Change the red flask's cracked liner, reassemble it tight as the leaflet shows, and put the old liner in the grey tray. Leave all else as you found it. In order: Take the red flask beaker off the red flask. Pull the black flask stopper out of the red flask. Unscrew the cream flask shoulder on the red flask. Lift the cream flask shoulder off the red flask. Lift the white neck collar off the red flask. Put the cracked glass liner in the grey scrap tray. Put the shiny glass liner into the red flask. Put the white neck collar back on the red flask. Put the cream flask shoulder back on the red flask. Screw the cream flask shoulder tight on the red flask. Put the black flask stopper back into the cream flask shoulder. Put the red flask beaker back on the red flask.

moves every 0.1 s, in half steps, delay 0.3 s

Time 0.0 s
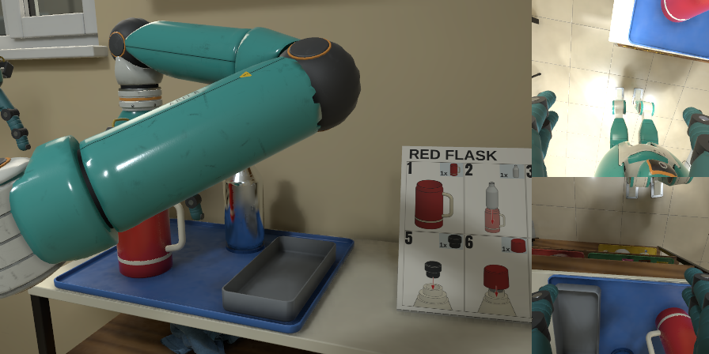C513 R459553426501600500403501525126t500425646i512574647m488574647e515507380 L383530455501600500597499476126t500575645i512426647m488426647e310487443

hold
R500496500 L500502500
R500490500e502508507 Le498494499
R500482500e502508510 L500502500e498486499
R500474500e502498507 L500502500e497480497
R498468499501500498500e499488504 Le497476497
R498464499e499482502 L499504502e497470495
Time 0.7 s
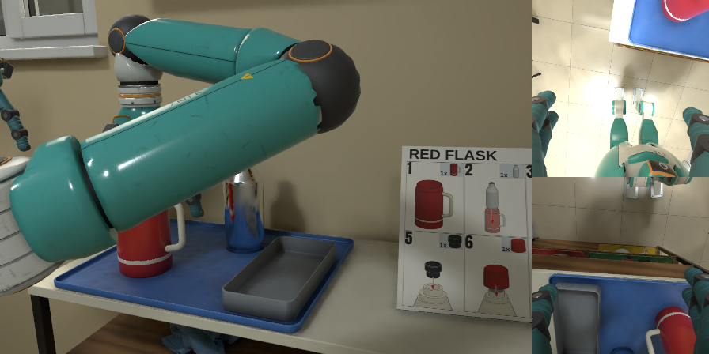C513 R459551426501600501403501525126t500425646i512574647m488574647e515508381 L383530455501600500597499476126t500575645i512426647m488426647e310485443

R500460500502500501500e497476497 Le498464490
R500460500e495476496 Le501464490
R501460498e493472496 Le500462487
R500462500501500498500e490472494 Le502462486
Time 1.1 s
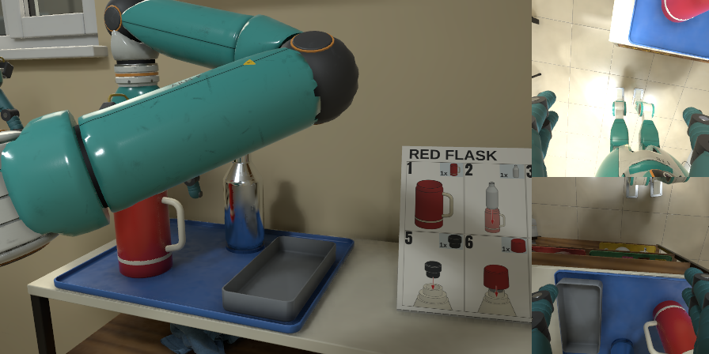C513 R459544426501600502403501525126t500425646i512574647m488574647e515506381 L383530455501600500597499476126t500575645i512426647m488426647e309481442

R498468499e490476494 Le505468485
R499470502500500500500e490480494 L500498500e504470483
R500482500e491492498 Le505478485
R502488501e492500501 L500498500e502484489
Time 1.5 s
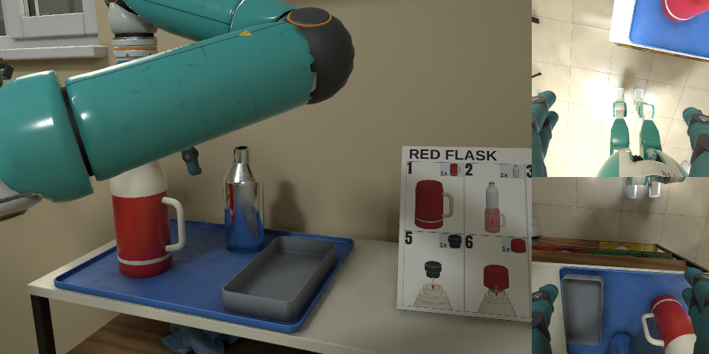C513 R459534425501600503403501525126t500425646i512574647m488574647e513498380 L383530455501600500597499476126t500575645i512426647m488426647e310471438

R500496503497500500500e493508505 Le501490493
R500500503e496512507
hold
R500500500
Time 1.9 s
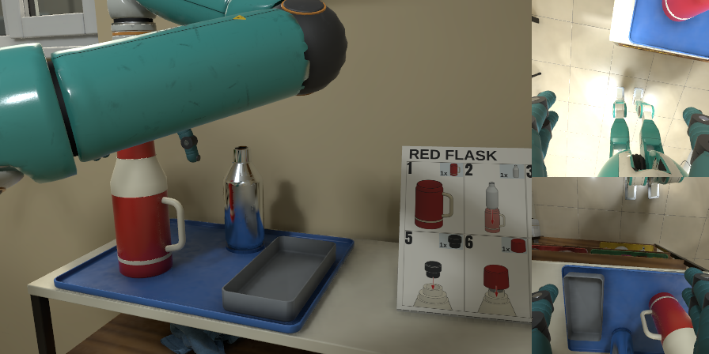C513 R459531426501600501403501525126t500425646i512574647m488574647e511498380 L383530455501600500597499476126t500575645i512426647m488426647e310467436

hold
hold
R494488513t500506500i500494500m500494500e492486509 L503502497492494488500
R485476532t500512500i500488500m500488500e480468520 L510508495484486473500
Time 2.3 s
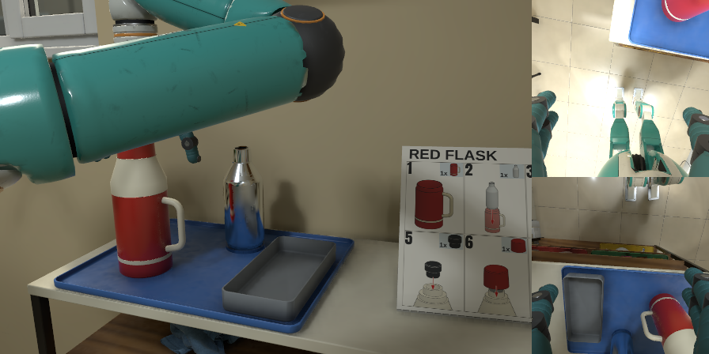C513 R459532426501600500403501525126t500425646i512574647m488574647e511499380 L383530455501600499597499476126t500575645i512426647m488426647e310468436

R476464553499500502500t500510501i500497501m500497501e467450532 L517516493471478460500
R469454566t500516504i500489503m500489503e457440537 L525522490464470450500
R471454567t500500499i500497499m500497499e452438538 L530530486458462448500
R475454560i500499498m500499498e454442529 L534528485454460450500
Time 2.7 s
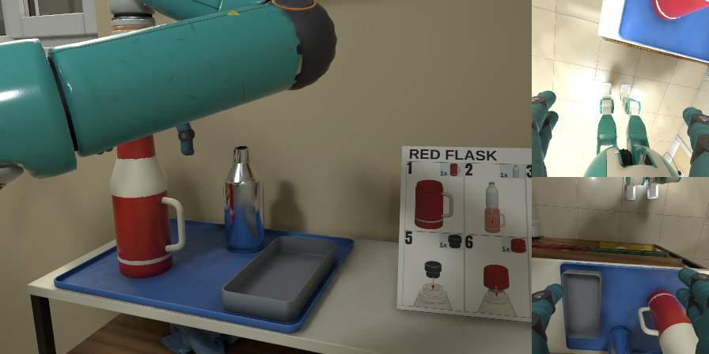C513 R457529430501600500403501525114t500434646i512565647m488565647e509496383 L385531454514599492597485483126t500575645i512426647m488426647e307470436

R482468542t500496497i500502498m500502498e465460520 L538530483453458454500
R489480528t500508501i500495501m500495501e477476512 L541532480453454457500
R497488513t500525502i500481502m500481502e489488504 L545532478453452459500
R499496502502500501500t500499500i500500499m500500499e498496499 L545536475452452461500
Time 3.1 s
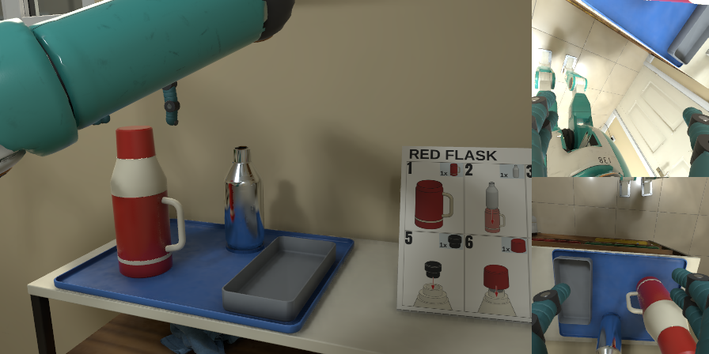C513 R451519445500600499403500525109t500436646i512563647m488563647e498482391 L393538450557577470582449525126t500575645i512426647m488426647e292485438

L548536475452450464500
R500500500i500510498m500510498 L548538475454448468500
L549536474455448472500
Rt500498499 L549534474458448475500
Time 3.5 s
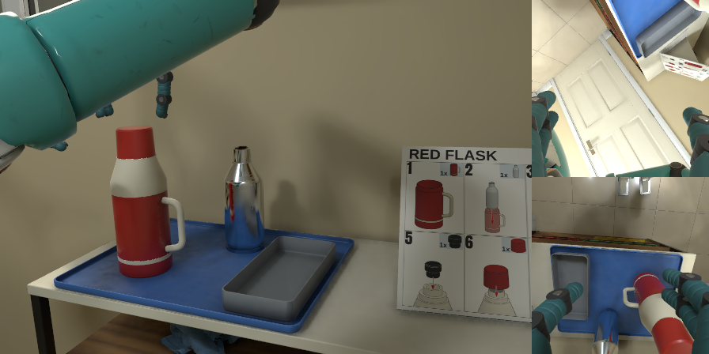C513 R451517446500600500403500525097t500443647i512557647m488557647e496480392 L404544446585547474550447568126t500575645i512426647m488426647e286499438

L548532475463452479500
L545530475469454481500
L544528477472454484500
L542526478476454485500
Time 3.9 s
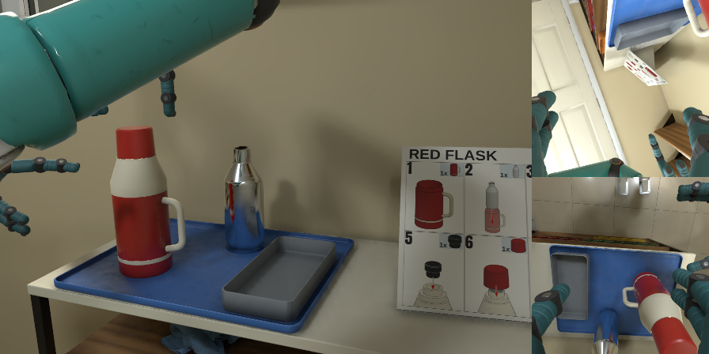C513 R451517446500600500403500525107t500438646i512561646m488561646e496480392 L414552442597526498511467594126t500575645i512426647m488426647e286516439

L541526480479454487500
L540524481481454489500
L538522483484456488500
L536522483486460488500
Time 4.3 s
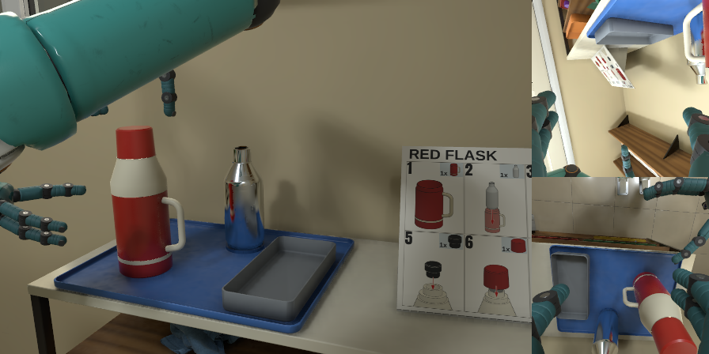C513 R451517446500600500403500525107t500437645i512561646m488561646e496480392 L424558437595518526476486596126t500575645i512426647m488426647e296536441

L526518488491470492500
L517510493495480496500
L508504497498490499500
hold
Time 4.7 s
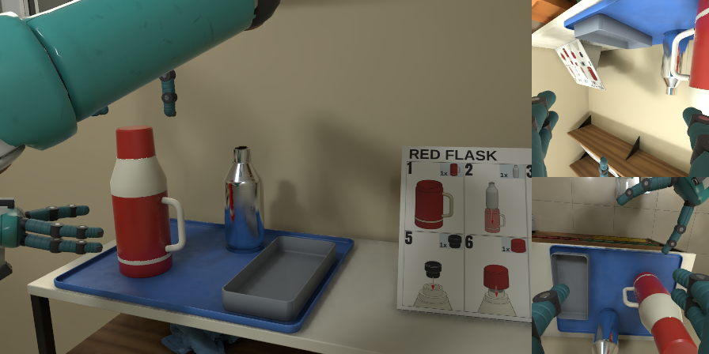C513 R451517446500600500403500525107t500437645i512561646m488561646e496480392 L431562435586515549450499587126t500575645i512426647m488426647e312556436

hold
hold
B503503499
B509508496
B517515494
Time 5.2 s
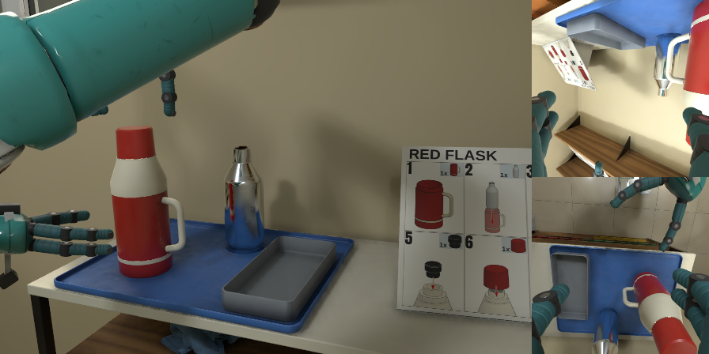C513 R451517446500600500403500525107t500437645i512561646m488561646e496480392 L432563434583515553446500584126t500575645i512426647m488426647e315558435

B523521492
B528525490
B533529487
B537532486
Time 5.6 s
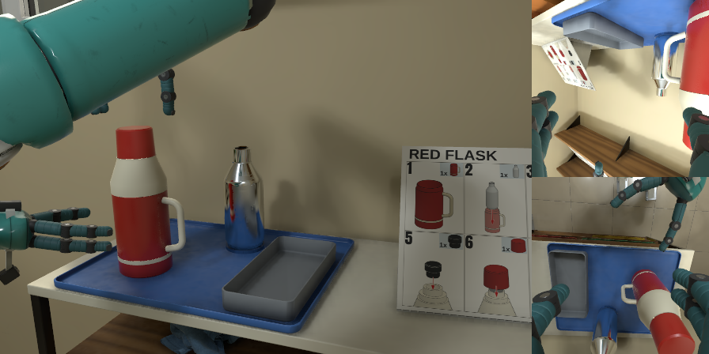C513 R448517452500600501404499527107t500437645i512561646m488561646e493480397 L429563441584515552448499585126t500575645i512426647m488426647e313558444

B539534486
B539535485
B540536485
B538534486
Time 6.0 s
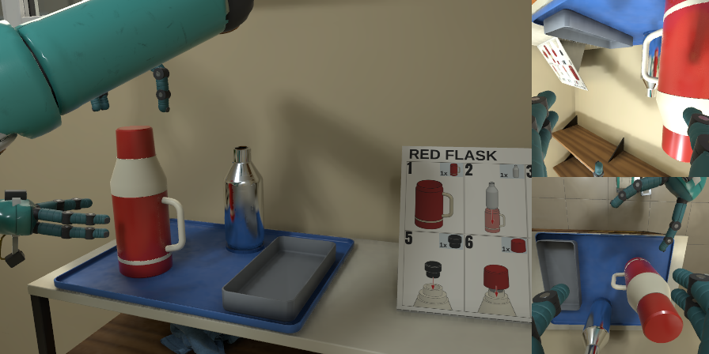C513 R443517468500600500405500530107t500437645i512561646m488561646e486480411 L424563457586515548451499587126t500575645i512426647m488426647e308558465

B536532487
B532528488
B527524489
B522520491
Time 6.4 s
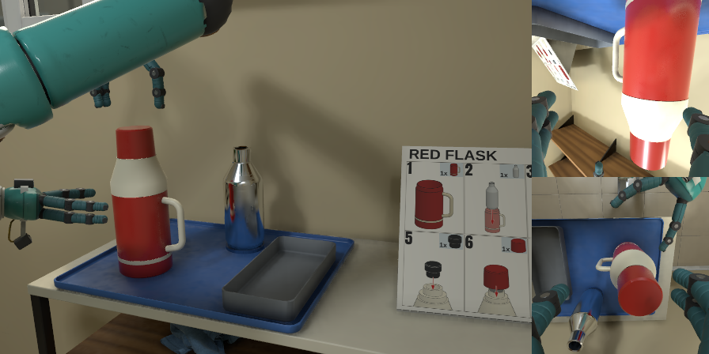C513 R439517484500600500406500534107t500437645i512561646m488561646e480480423 L419563473588515545455500589126t500575645i512426647m488426647e304558482

B516514494
B509508497
hold
hold
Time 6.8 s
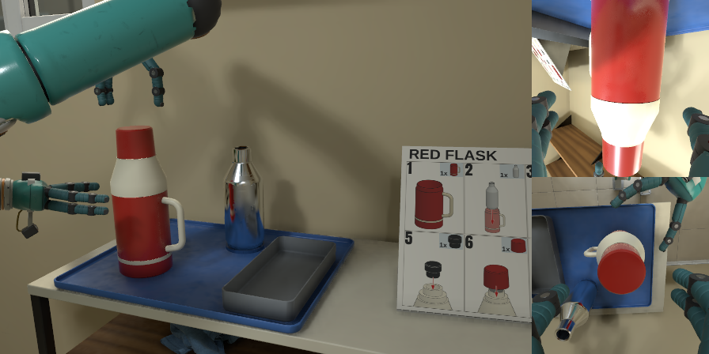C513 R436517496500600500407500537107t500437645i512561646m488561646e475480436 L416563486589515542458500591126t500575645i512426647m488426647e301558501

hold
hold
hold
hold
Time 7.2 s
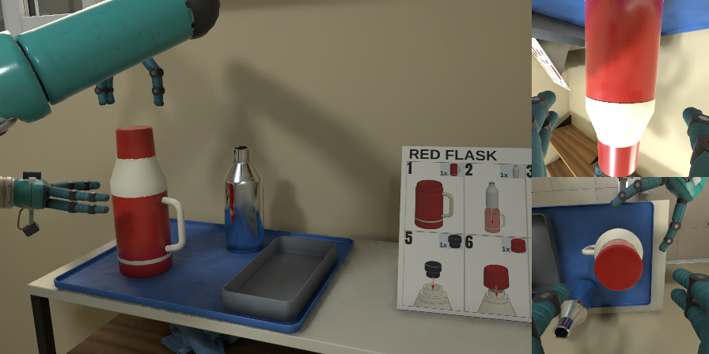C513 R436517496500600500407500537107t500437645i512561646m488561646e474480436 L416563486590515542458499591126t500575645i512426647m488426647e300558502

hold
R503504497500494500500 L515514505
R503510497500486500500 L531528513
R503512497500486500500 L540538518
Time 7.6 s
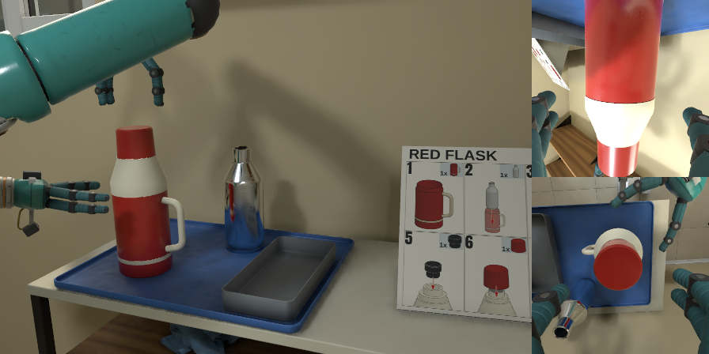C513 R436517496500600500407500537107t500437645i512561646m488561646e474480436 L416563486590515542458499591126t500575645i512426647m488426647e300558502

R503508497500488500500 L543540521
L543536521
L540528518
L538520517
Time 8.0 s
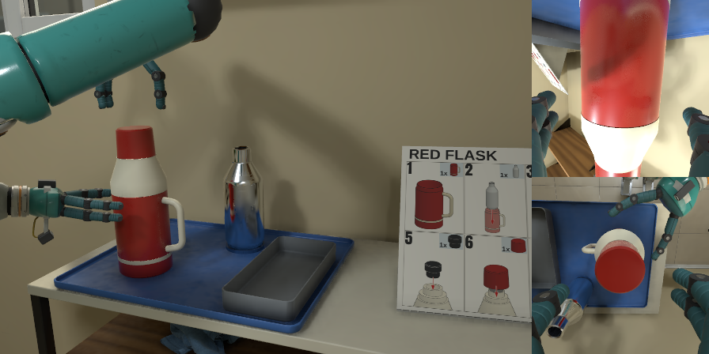C513 R437519496500600500404500528107t500437645i512561646m488561646e475482436 L423570490589515542457499590126t500575645i512426647m488426647e305561500

L535514517
L531510513
L522508511
L513506506
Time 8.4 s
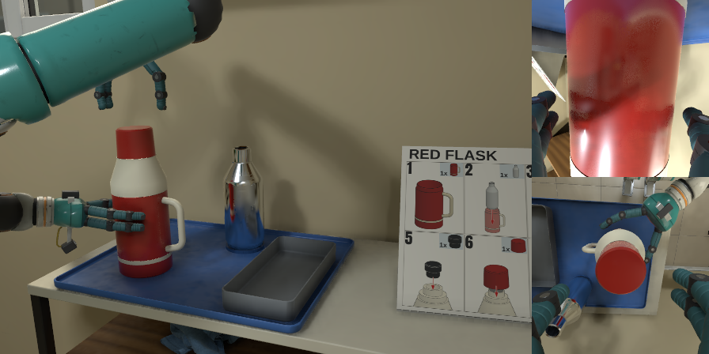C513 R437519495500600500404500527107t500437645i512561646m488561646e475482436 L432575494589515542457500591126t500575645i512426647m488426647e311563499

hold
L500500500
hold
R500504500t500505500i500495500m500495500 Lt500496500i500504500m500504500
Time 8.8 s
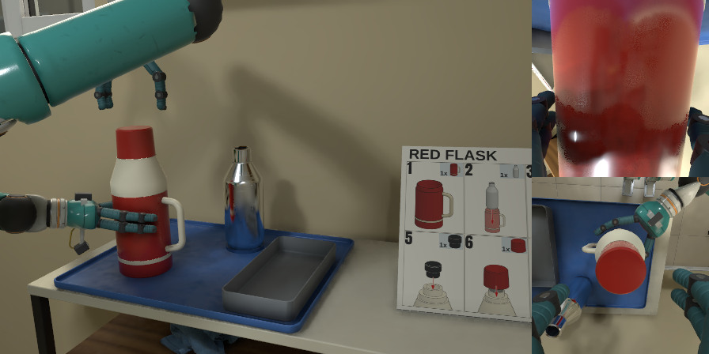C513 R437519495500600500404500527107t500437645i512561646m488561646e475482436 L435576496589515542457500590126t500575645i512426647m488426647e313563498

R500518500t500506500 L502500501t500495500i500505500m500505500
R500534500i500494500m500494500 Lt500495500i500505500m500505500e505494504
R500540500i500494500m500494500 Lt500496500i500504500m500504500
R500538500i500494500m500494500 L498500499t500496500i500504500m500504500
R500536500t500502500i500494500m500494500 Li500504500m500504500
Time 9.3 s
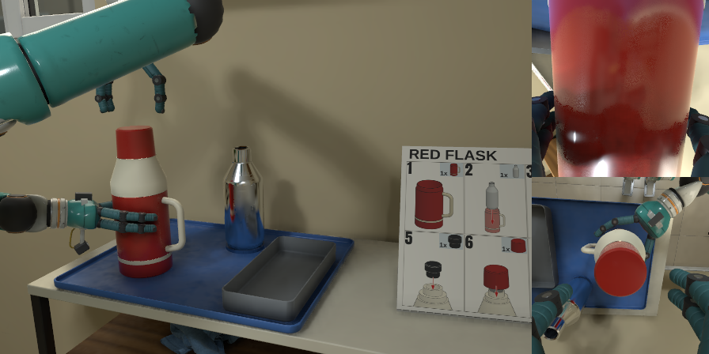C513 R436523495500600500404500527097t500442645i512557646m488557646e476483436 L435576496589515542457500591122t500570646i512431647m488431647e314562499

R500534500t500503500i500494500m500494500 Lt500497500i500504500m500504500
R501532498t500504500i500494500m500494500 Lt500497500i500504500m500504500
R501532498t500504500i500494500m500494500 Lt500497500i500504500m500504500
R500530500t500504500i500494500m500494500 Lt500497500i500504500m500504500
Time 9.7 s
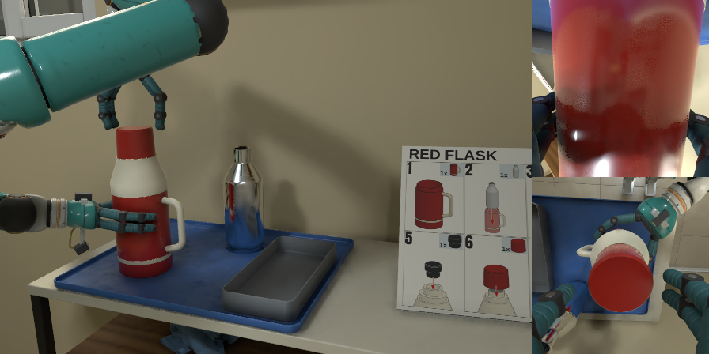C513 R436531495500600500404500527088t500444645i512550646m488550646e478487436 L435576496589515542457500590113t500566646i512436647m488436647e314562499

R500526500t500504500i500495500m500495500 Lt500502500i500499500m500504500
R500516500t500504500i500495500m500495500 Lt500493502i500505501m500505501
Rt500505500i500499500m500495500 Lt500476502i500518502m500517502
Rt500505500m500500501 L500502500t500459499i500531501m500529501
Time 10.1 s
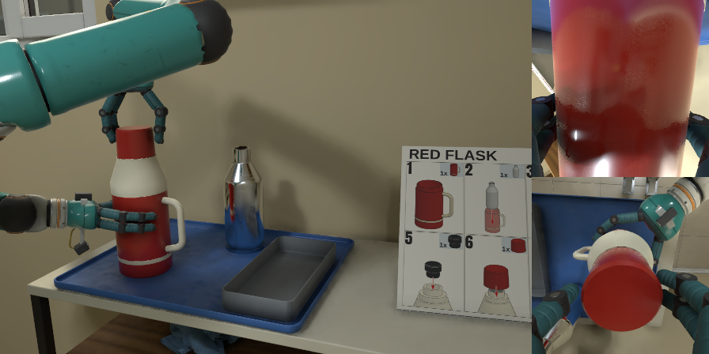C513 R437537495500600500404500527077t500449645i512544646m488543646e479490435 L435576496589515542457500591109t500565646i512439647m488440647e314562499

Rt500505500i500501500m500501500 L500506500t500456497i500534500m500534500
Rt500504500 L500508500t500456496i500536499m500536499
Rt500505500 L498510499t500457496i500537499
Rt500501500i500499500m500499500 L500514497
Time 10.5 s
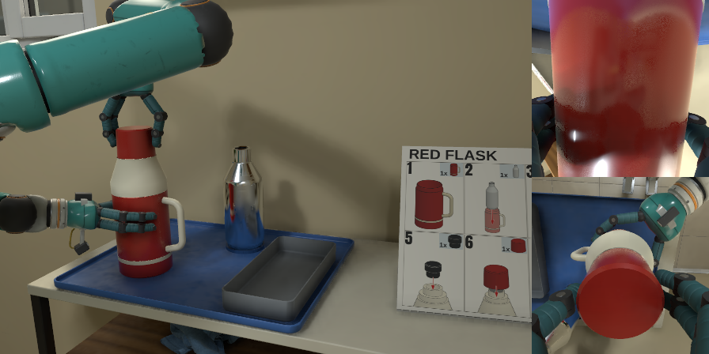C513 R436538495500600500404500527071t500455645i512543646m488542647e479490435 L435576496589515542457500590104t500561646i512439647m488440647e313562499

Rt500515498i500487499m500488499 L500516497
Rt500529494i500476497m500476497 L498516499
Rt500540487i500468493m500468493
hold
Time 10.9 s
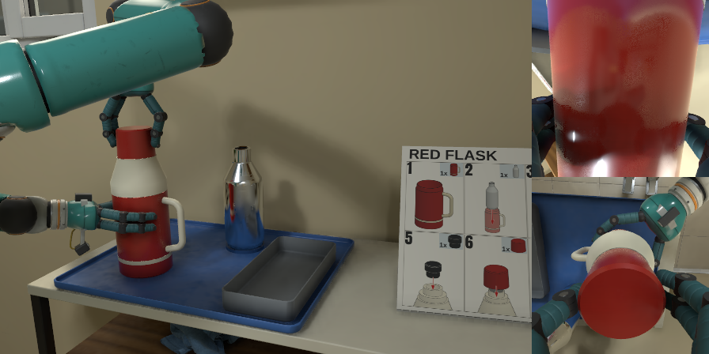C513 R437538495500600500404500527070t500457645i512543646m488543646e479490435 L435576496590514542457500591104t500561646i512440647m488441647e313563498

Rt500541486i500467492m500468492
hold
Rt500540487
R500496500
R500486500
R500470500e494478498
R502442501
R507422495500498500500
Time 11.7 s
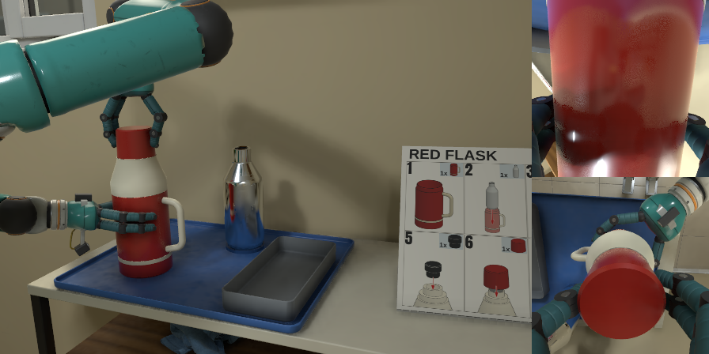C513 R437538495500600500404500527065t500459645i512541646m488540646e479491435 L435576496590514542458500591104t500561646i512440647m488441647e313563498

R528434471500486500500
R553458445500476500500
R567484428500470500500
R572502422500468500500
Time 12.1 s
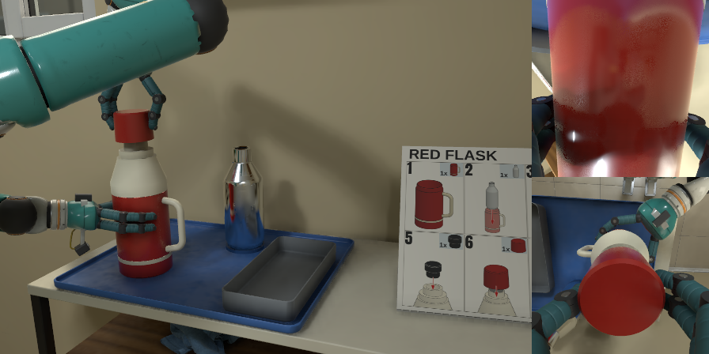C513 R437525494500600500403500526064t500459645i512541646m488540646e478484433 L435576496590514542458500591104t500561646i512440647m488440647e313563498

R572518422500466500500e540508402
R570530428500466500500
R559552438498470499500
R549574450500476500500
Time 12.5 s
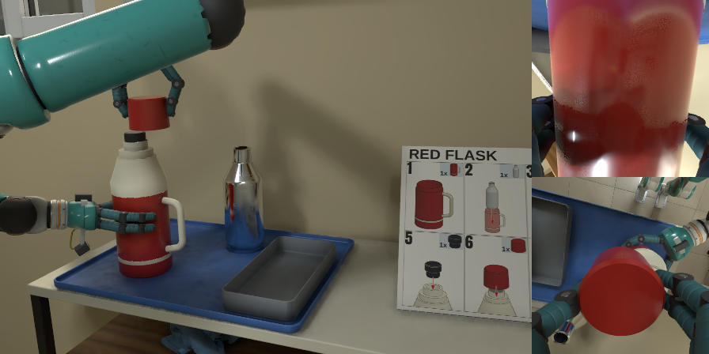C513 R451523478500600500400500503064t500459645i512541646m488540646e488485414 L435576496590514542458500591104t500561646i512440647m488441647e313563498

R533592468500482500500
R518600482500488500500
R509606492500490500500
R505606497500492500500e507524492
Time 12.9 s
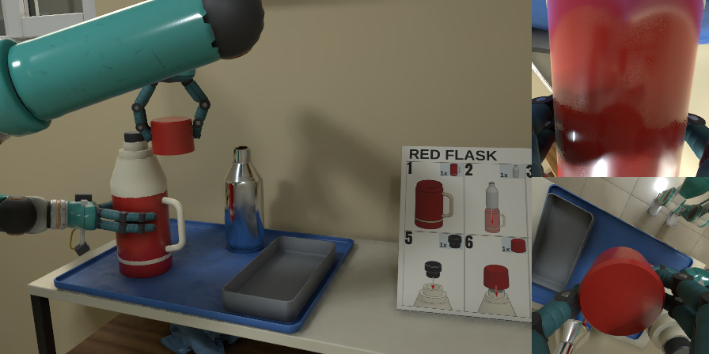C513 R463536466500600500402500483064t500459645i512541646m488540646e492490397 L435576496590514542458500591104t500561646i512440647m488441647e313563498

R504606498500494500500e506524500
R504606498500494500500
R503608497500494500500
R503608497500494500500
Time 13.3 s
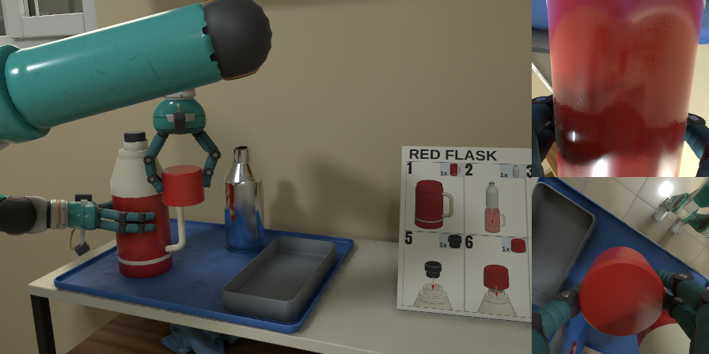C513 R465558464500600500403500475064t500459645i512541646m488540646e493496396 L435576496590514542458500591104t500561646i512440647m488440647e313563498

R504606498
R504602498503496500500
R501580498503496500500
R503556500
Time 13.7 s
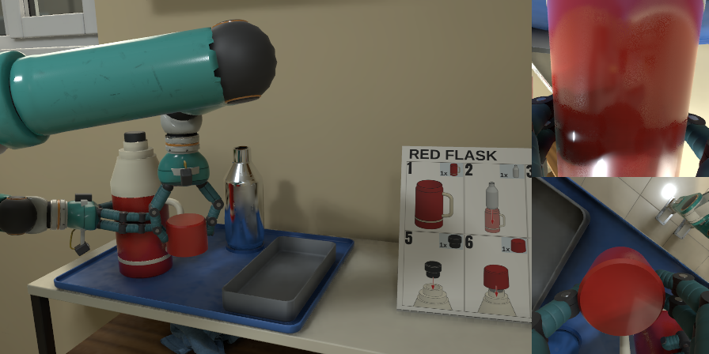C513 R465579463500600499404500471064t500459645i512541646m488540646e494502397 L435576496590514542458500591104t500561646i512440647m488441647e313563498

R502538501500498500500
R500528500e499508510
R500516500
hold
